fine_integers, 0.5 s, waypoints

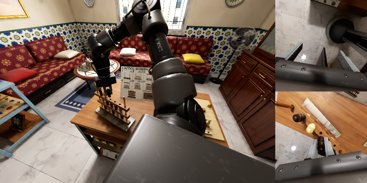R 475 -406 1035, 0 0 -100, -60 -80 0, 20. L 377 87 1078, 0 0 -100, -97 -22 0, 110. Base. Head -62 40. Camera 91 -75 1442, 36 -68 -64, -88 -47 0
47519,-40553,103471,-29806,9926,18,1958,37655,8718,107832,-24557,19573,-32,11000,0,0,0,-10769,6964

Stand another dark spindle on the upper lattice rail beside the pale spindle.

47949,-40924,102125,-29825,9901,-15,33,37624,8742,107835,-24561,19575,-35,11000,-1,1,-1,-10757,6967
